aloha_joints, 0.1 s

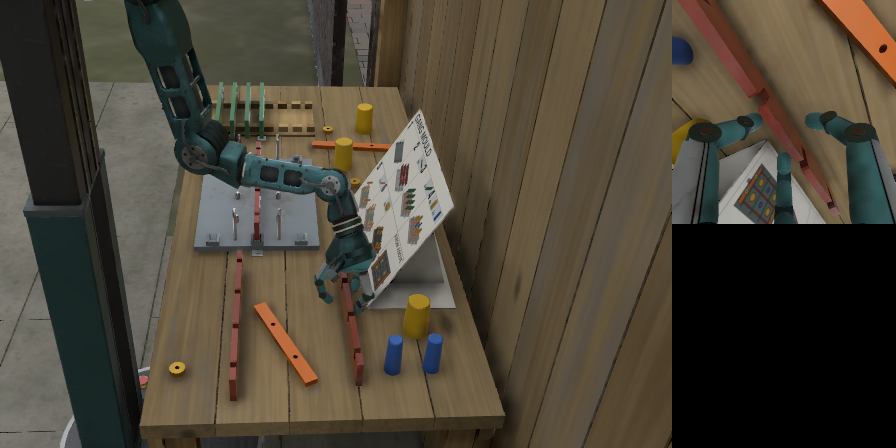R joints 16 7 80 -30 -60 -129, 442 -154 60, 0 0 -100, -52 85 0, 58, tips 0 -37 153, 32 19 153, -33 19 152. Torso joints 836. Base. Camera 280 -1291 1054, 9 81 -58, 100 -8 5
[0.277, 0.128, 1.403, -0.531, -1.046, -2.247, 0.40, 0.000, -0.037, 0.153, 0.032, 0.019, 0.153, -0.033, 0.019, 0.152, 0.836, 0.000, 0.000, 0.000]

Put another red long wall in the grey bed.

[0.278, 0.134, 1.353, -0.545, -1.006, -2.219, 0.39, 0.000, -0.037, 0.153, 0.032, 0.018, 0.153, -0.032, 0.019, 0.152, 0.836, 0.000, 0.000, 0.000]
